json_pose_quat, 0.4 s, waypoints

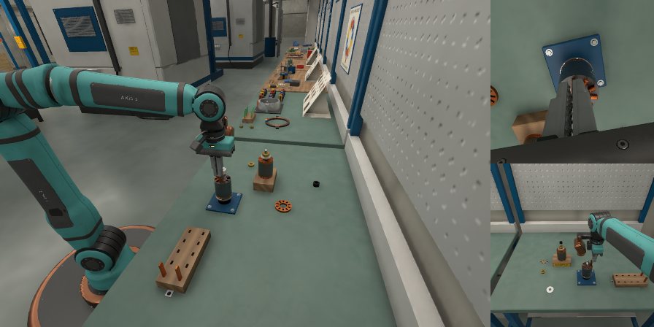R 481 239 160, 0 1 -100, -98 -22 0, 4. Camera 829 -254 555, -38 76 -52, 90 43 -3
{"arm": {"position": [0.481, 0.239, 0.160], "rotation": [0.001, -0.779, 0.626, 0.003], "gripper": 0.004}}

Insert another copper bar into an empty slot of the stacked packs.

{"arm": {"position": [0.480, 0.239, 0.129], "rotation": [0.000, -0.779, 0.627, -0.001], "gripper": 0.000}}
